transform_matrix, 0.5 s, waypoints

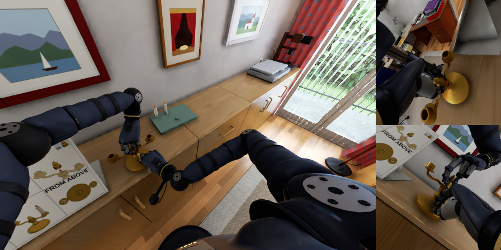R 486 61 40, 56 33 -76, 65 38 65, 2, tips 15 39 124, 23 56 125, 7 56 125, -10 40 66, -21 39 60. L 533 89 119, 1 0 -100, 87 -48 0, 21, tips 15 -29 124, 24 -64 125, 7 -66 126, -10 -43 56, -22 -42 51. Base. Camera 141 -4 591, 64 -29 -71, -39 -92 2
right matrix: -0.507 0.653 0.562 0.486 0.862 0.382 0.334 0.061 0.003 0.653 -0.757 0.040; gripper: 0.002; thumb: 0.015 0.039 0.124; index: 0.023 0.056 0.125; middle: 0.007 0.056 0.125; ring: -0.010 0.040 0.066; little: -0.021 0.039 0.060
left matrix: 0.484 0.875 0.006 0.533 0.875 -0.484 0.000 0.089 0.003 0.005 -1.000 0.119; gripper: 0.021; thumb: 0.015 -0.029 0.124; index: 0.024 -0.064 0.125; middle: 0.007 -0.066 0.126; ring: -0.010 -0.043 0.056; little: -0.022 -0.042 0.051
base: 0.000 0.000 0.000

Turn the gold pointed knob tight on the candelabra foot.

right matrix: -0.507 0.659 0.555 0.487 0.862 0.387 0.327 0.061 0.001 0.644 -0.765 0.030; gripper: 0.021; thumb: 0.015 0.019 0.127; index: 0.023 0.055 0.125
left matrix: -0.528 0.849 0.001 0.534 0.849 0.528 -0.005 0.089 -0.005 -0.002 -1.000 0.119; gripper: 0.030; thumb: 0.014 -0.024 0.124; index: 0.024 -0.069 0.125; middle: 0.007 -0.069 0.126; ring: -0.010 -0.041 0.060; little: -0.022 -0.041 0.054
